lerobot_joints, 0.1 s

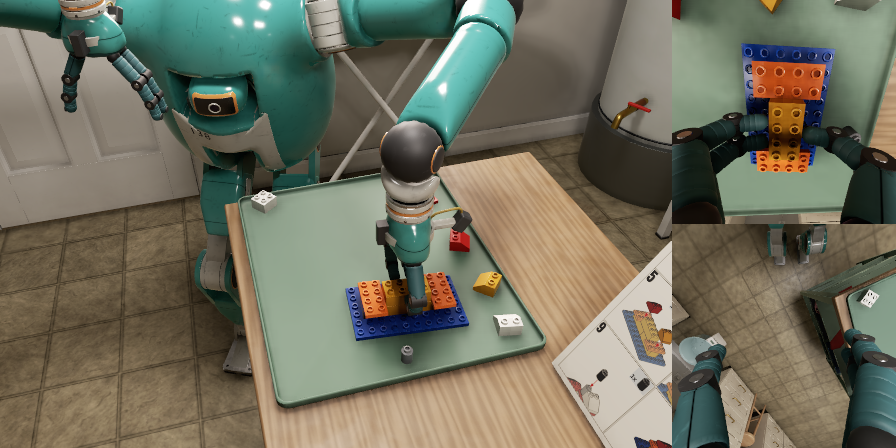R joints 135 61 -67 117 122 -98 1, 363 -80 210, 0 0 -100, 0 100 0, 126, tips 0 -75 146, 12 74 147, -12 74 147. L joints 131 84 -115 89 -70 74 41, 545 393 37, 0 1 -100, 96 29 1, 33, tips 0 27 128, 12 -23 129, -12 -23 129. Torso joints 387. Base. Camera 1135 403 658, -75 -14 -64, -15 99 -3
{"right_j1.pos": 135.0, "right_j2.pos": 61.1, "right_j3.pos": -67.4, "right_j4.pos": 117.3, "right_j5.pos": 121.8, "right_j6.pos": -98.2, "right_j7.pos": 0.7, "right_grip.pos": 100, "right_thumb_x.pos": 0.0, "right_thumb_y.pos": -74.9, "right_thumb_z.pos": 145.6, "right_index_x.pos": 11.5, "right_index_y.pos": 73.6, "right_index_z.pos": 146.7, "right_middle_x.pos": -11.5, "right_middle_y.pos": 73.6, "right_middle_z.pos": 146.7, "left_j1.pos": 131.2, "left_j2.pos": 84.4, "left_j3.pos": -114.8, "left_j4.pos": 88.6, "left_j5.pos": -70.0, "left_j6.pos": 73.9, "left_j7.pos": 40.6, "left_grip.pos": 26, "left_thumb_x.pos": 0.0, "left_thumb_y.pos": 26.7, "left_thumb_z.pos": 128.0, "left_index_x.pos": 11.5, "left_index_y.pos": -23.2, "left_index_z.pos": 129.0, "left_middle_x.pos": -11.5, "left_middle_y.pos": -23.2, "left_middle_z.pos": 129.5, "t1.pos": 386.9, "forward.pos": 0.0, "left.pos": 0.0, "turn_left.pos": 0.0}

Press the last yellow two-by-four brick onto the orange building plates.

{"right_j1.pos": 135.0, "right_j2.pos": 61.1, "right_j3.pos": -67.4, "right_j4.pos": 117.3, "right_j5.pos": 121.8, "right_j6.pos": -98.1, "right_j7.pos": 0.7, "right_grip.pos": 100, "right_thumb_x.pos": 0.0, "right_thumb_y.pos": -74.9, "right_thumb_z.pos": 145.6, "right_index_x.pos": 11.5, "right_index_y.pos": 73.6, "right_index_z.pos": 146.8, "right_middle_x.pos": -11.5, "right_middle_y.pos": 73.6, "right_middle_z.pos": 146.8, "left_j1.pos": 133.5, "left_j2.pos": 86.3, "left_j3.pos": -113.8, "left_j4.pos": 89.5, "left_j5.pos": -70.0, "left_j6.pos": 77.2, "left_j7.pos": 40.5, "left_grip.pos": 33, "left_thumb_x.pos": 0.0, "left_thumb_y.pos": 29.7, "left_thumb_z.pos": 129.0, "left_index_x.pos": 11.5, "left_index_y.pos": -28.1, "left_index_z.pos": 129.9, "left_middle_x.pos": -11.5, "left_middle_y.pos": -28.1, "left_middle_z.pos": 130.4, "t1.pos": 387.1, "forward.pos": -0.2, "left.pos": 0.2, "turn_left.pos": 0.0}
